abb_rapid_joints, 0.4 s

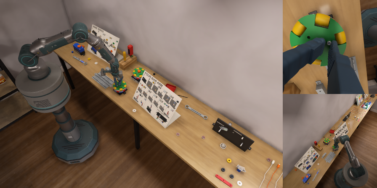R joints 86 66 88 0 27 -89, 68 -576 911, -1 2 -100, -5 100 2, 12. Torso joints 427. Base. Camera -1184 -636 2235, 64 -8 -77, -15 -99 -1
MoveAbsJ [86.1,66.3,88.1,-0.4,26.9,-88.6], vmax, fine, tool0;
g_MoveTo 12.0;
Set_torso [426.5];
Set_base [0.0,0.0,0.0];

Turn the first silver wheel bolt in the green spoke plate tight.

MoveAbsJ [86.5,66.5,88.4,-0.2,25.1,-89.0], vmax, fine, tool0;
g_MoveTo 14.3;
Set_base [-0.1,0.1,0.0];
